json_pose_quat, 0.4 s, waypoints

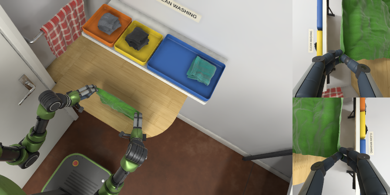R 536 -161 274, 87 44 -24, 21 11 97, 0, tips 0 -5 146, 12 4 147, -12 3 147. L 535 103 275, 88 -41 -25, -22 10 -97, 0, tips 0 4 147, 12 -5 147, -12 -5 148. Base. Camera 246 -245 1284, 37 9 -93, 50 -86 11
{"right": {"position": [0.536, -0.161, 0.274], "rotation": [0.326, 0.410, 0.671, 0.524], "gripper": 0.000, "thumb": [0.000, -0.005, 0.146], "index": [0.012, 0.004, 0.147], "middle": [-0.012, 0.003, 0.147]}, "left": {"position": [0.535, 0.103, 0.275], "rotation": [0.330, -0.424, 0.666, -0.518], "gripper": 0.000, "thumb": [0.000, 0.004, 0.147], "index": [0.012, -0.005, 0.147], "middle": [-0.012, -0.005, 0.148]}, "base": [0.000, 0.000, 0.000]}

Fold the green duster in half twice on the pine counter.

{"right": {"position": [0.545, -0.191, 0.304], "rotation": [0.345, 0.407, 0.646, 0.545], "thumb": [0.000, 0.012, 0.137], "index": [0.012, -0.010, 0.140], "middle": [-0.012, -0.010, 0.140]}, "left": {"position": [0.544, 0.072, 0.306], "rotation": [0.346, -0.408, 0.645, -0.545], "thumb": [0.000, -0.015, 0.136], "index": [0.012, 0.010, 0.140], "middle": [-0.012, 0.012, 0.140]}}
